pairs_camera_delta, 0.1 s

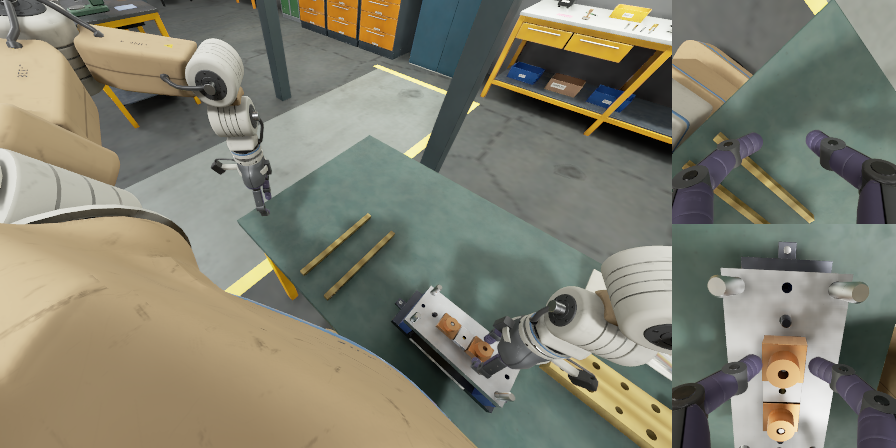R 296 251 453, -1 58 81, -71 57 -41, 38, tips 0 -26 146, 0 29 147. L -182 -56 600, 0 58 82, -9 -81 57, 36, tips 0 27 146, 0 -26 147. Base. Head 35 55. Camera 632, 0 -57 -82

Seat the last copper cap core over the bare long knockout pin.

R: position x=+0 y=-4 z=-7 rotation rx=-0.1 ry=+0.0 rz=+0.0 grip=+1 thumb thumb_x=+0 thumb_y=-1 thumb_z=+0 index index_x=+0 index_y=+0 index_z=+0 | L: position x=+0 y=+0 z=+0 grip=+1 thumb thumb_x=+0 thumb_y=+0 thumb_z=+0 index index_x=+0 index_y=+0 index_z=+0 | base forward=+0 left=+0 turn_left=+0.0
